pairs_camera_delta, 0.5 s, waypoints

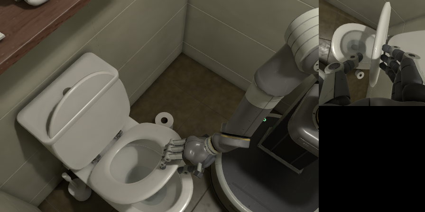R 55 208 1089, -62 44 65, -74 -59 -31, 50, tips 0 -38 175, 30 36 179, 0 36 179, -30 36 179. Camera 1765, 1 -46 -89

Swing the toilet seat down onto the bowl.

position x=+49 y=+86 z=+80 rotation rx=+4.4 ry=-11.0 rz=-8.7 grip=-1 thumb thumb_x=+0 thumb_y=+0 thumb_z=-1 index index_x=+0 index_y=-1 index_z=-1 middle middle_x=+0 middle_y=+0 middle_z=+0 ring ring_x=+0 ring_y=+0 ring_z=+0
